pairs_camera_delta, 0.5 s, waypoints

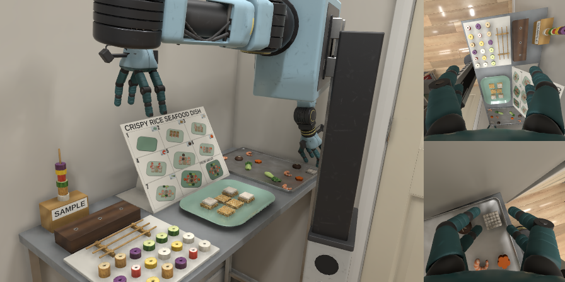R 429 78 1457, 32 81 50, 54 27 -79, 45, tips 19 -31 131, 19 30 131, -19 30 131, -19 -31 131. L -168 -84 809, -4 95 30, -70 -24 67, 112, tips 19 66 131, 19 -66 131, -19 -66 131, -19 66 131. Base. Camera 560, 4 -95 -30

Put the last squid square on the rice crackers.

R: position x=+5 y=+10 z=-1 rotation rx=-2.3 ry=+54.3 rz=+17.1 grip=+1 thumb thumb_x=+0 thumb_y=+0 thumb_z=+0 index index_x=+0 index_y=+0 index_z=+0 middle middle_x=+0 middle_y=+0 middle_z=+0 ring ring_x=+0 ring_y=+0 ring_z=+0 | L: position x=+0 y=+0 z=+0 | base forward=+0 left=+0 turn_left=+0.0
